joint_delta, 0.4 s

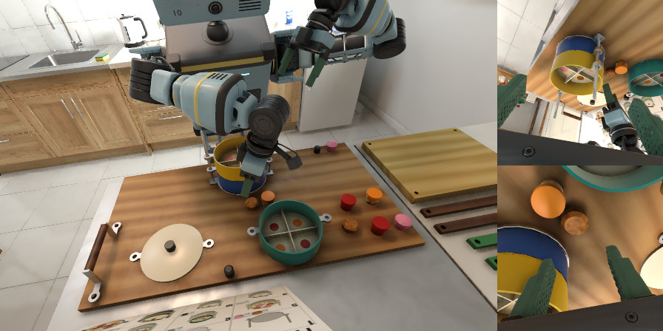R joints 135 -7 -111 56 -65 97 -7, 544 10 973, -11 -25 -96, 90 -43 1, 55. L joints 134 70 -60 136 124 -83 9, 324 196 1151, 22 -50 -84, 92 40 0, 110. Torso joints 393. Base. Camera 973 -30 1410, -75 8 -66, 16 98 -7

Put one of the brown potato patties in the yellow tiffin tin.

R483493492486503498538500 L500500500500500500500500 B500500500
